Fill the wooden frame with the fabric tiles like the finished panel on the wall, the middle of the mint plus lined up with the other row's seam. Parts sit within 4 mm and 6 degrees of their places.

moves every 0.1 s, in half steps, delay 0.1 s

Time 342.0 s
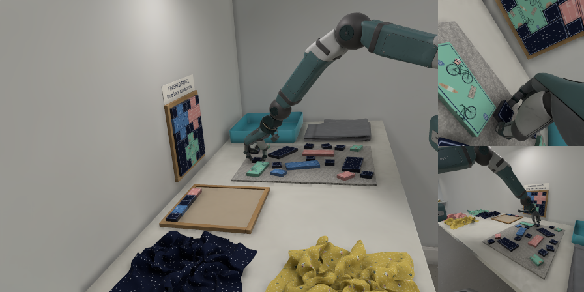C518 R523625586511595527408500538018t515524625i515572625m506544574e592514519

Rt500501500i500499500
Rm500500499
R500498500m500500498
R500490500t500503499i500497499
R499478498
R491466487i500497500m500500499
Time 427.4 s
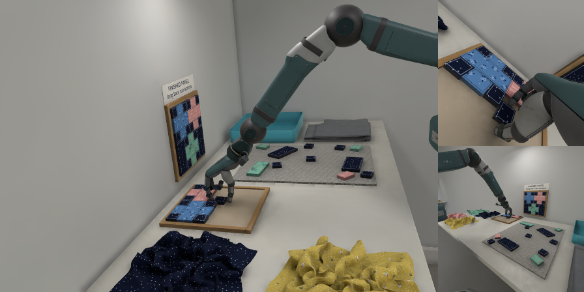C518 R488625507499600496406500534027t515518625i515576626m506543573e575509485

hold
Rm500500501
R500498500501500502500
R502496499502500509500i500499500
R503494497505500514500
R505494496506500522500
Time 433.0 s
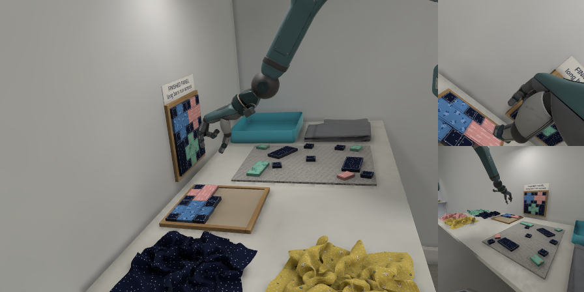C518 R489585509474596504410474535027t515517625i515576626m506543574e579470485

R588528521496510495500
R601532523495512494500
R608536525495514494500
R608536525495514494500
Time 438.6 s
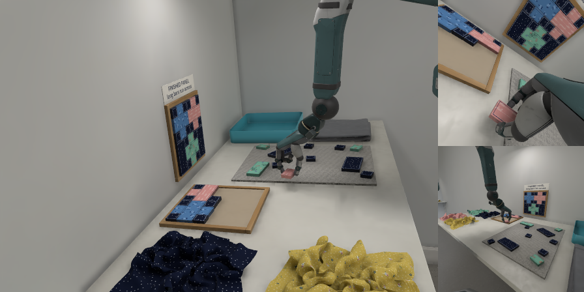C518 R538616525498600496417500556018t515523624i515570625m507543572e583478503

R392500483504480499500
R392500483504480499500
R392500483504482499500
R393500485504482499500
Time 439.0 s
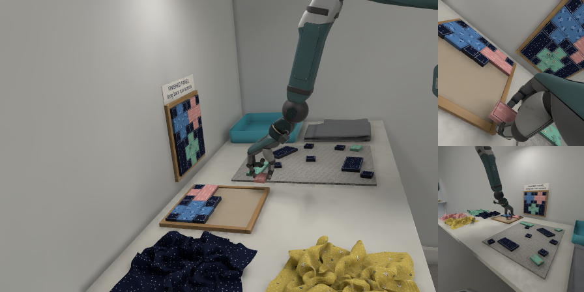C518 R516616522500600499410500544018t515523624i515570625m507543572e577483497

R393500485504484499500
R402506485504484499500
R416518486503488500500
R440528492503492500500
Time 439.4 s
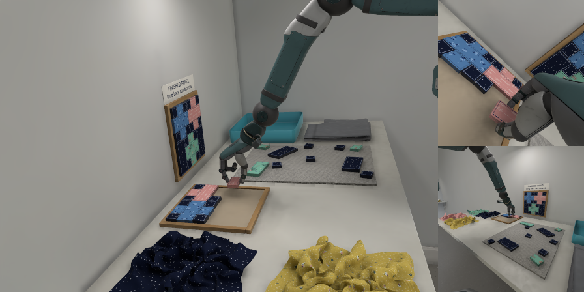C518 R496618519501600502406501533018t515523624i515570625m507543572e572494493

R469536495501496502500
R492534499501498502500
R498524501
R500512503
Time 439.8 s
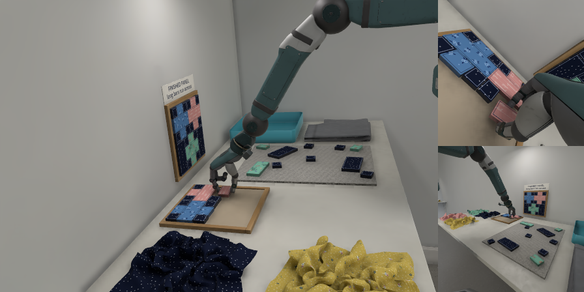C518 R492624519501600503405500531018t515523624i515570625m507543572e570502493

hold
hold
hold
R499496496
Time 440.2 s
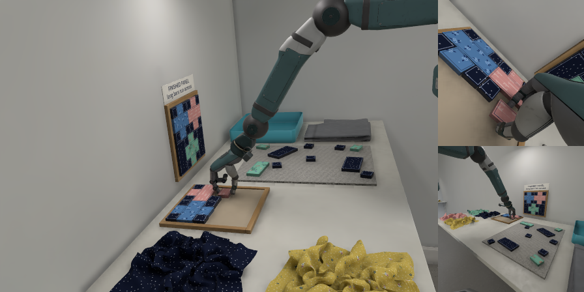C518 R492625519501600503405500531018t515523624i515570625m507543572e570503493

R496494490
R497496487
R495500488498500501500
R496502493
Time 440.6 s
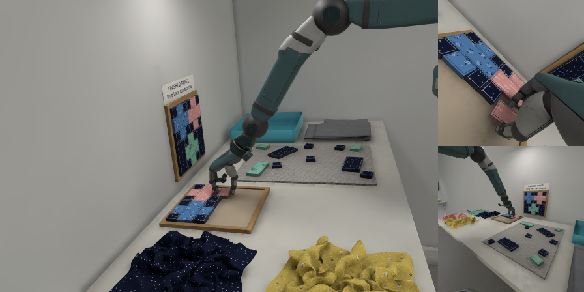C518 R491624517501600502405500531018t515523624i515570625m507543572e570502492

hold
R502502499t500501500i500499500
Rt500499500i500501500
Rt500496500i500503500
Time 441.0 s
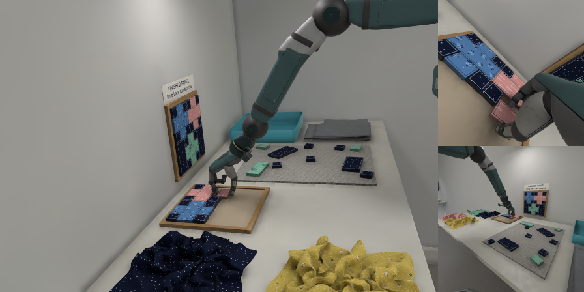C518 R491624517500600502405500531019t515522624i515570626m507543572e570502492

Rt500495500i500505500
hold
Rt500498500i500503500m500500501
Rm500500502
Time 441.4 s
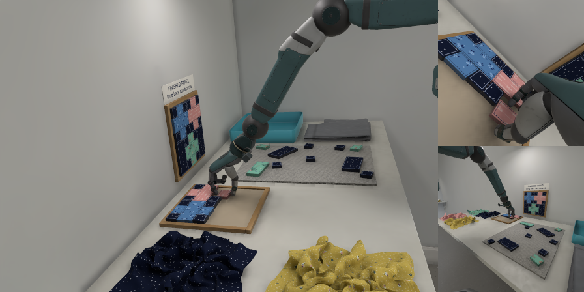C518 R491624517500600502405500531026t515518624i515575626m507543573e570502492

hold
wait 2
R500498500502500506500
R502494499505500514500
R506492498507500523500
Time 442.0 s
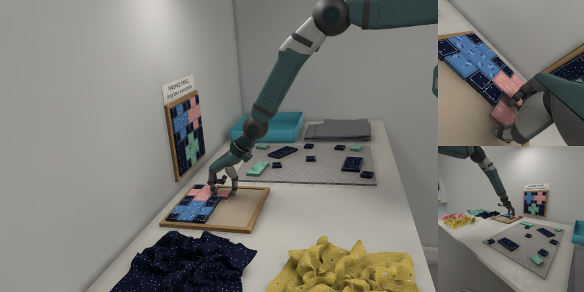C518 R491624517498600503405497531026t515518624i515576626m507543574e570501492

R507492496510500526500
R507494496511500528500
R503494497508500525500
R497498500505500514500
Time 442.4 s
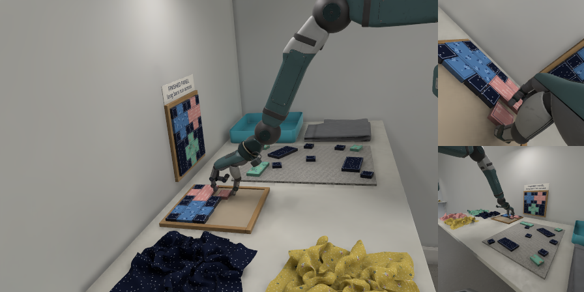C518 R491622516479597510407477530026t515518624i515576626m507543574e570501492

R490500504502500506500
R486500505
R484498506
R486498505
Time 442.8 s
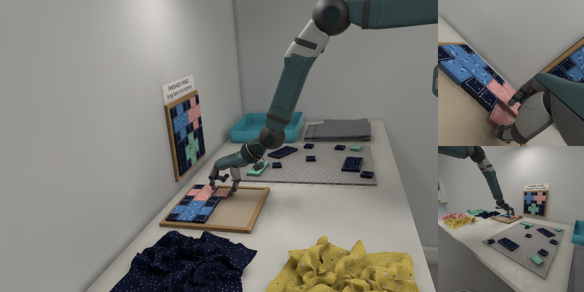C518 R489622517475596511409473530026t515518624i515576626m507543574e570502492

R488500505
R490502504
R490500504
hold
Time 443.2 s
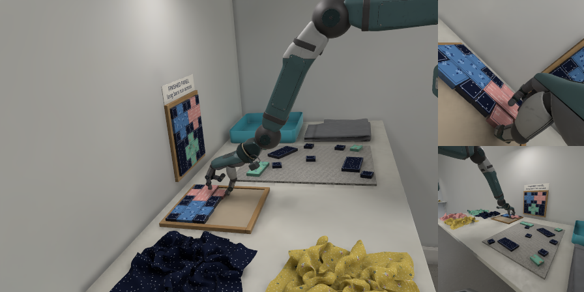C518 R486622518475596511409473530026t515518624i515576626m507543574e570504492

hold
hold
R504492499
R509482498
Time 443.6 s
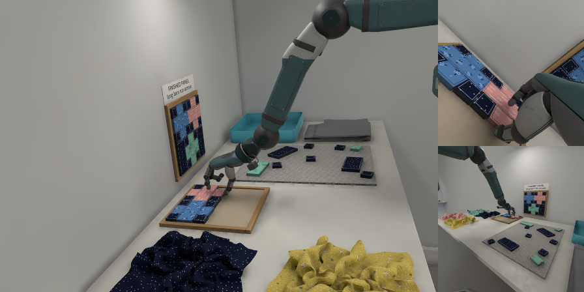C518 R486622518475596511409473530026t515518624i515576626m507543574e570503492

R521476500
R540476503500500497500i500501500
R566482506502502493500
R589488507503502492500
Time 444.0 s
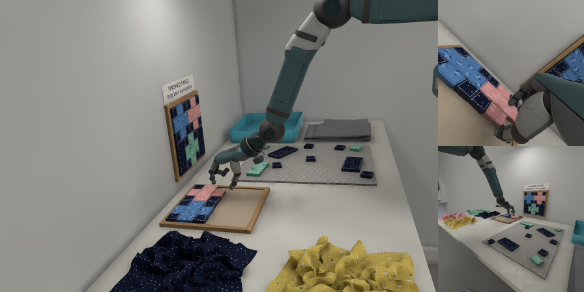C518 R494617518477597512408474530027t515518624i515576626m507543574e571495493

R606496511505502490500
R611500511505502490500
R614500511505504490500
R617500512504504489500
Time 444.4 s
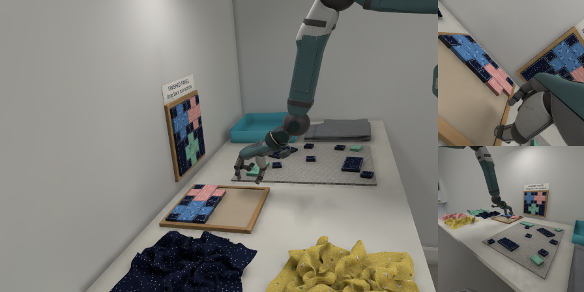C518 R517616520483597516407479531027t515518624i515576626m507543574e576486497

R617500512505504488500
R615502513504504489500
R615502513505506490500
R615502513504506489500
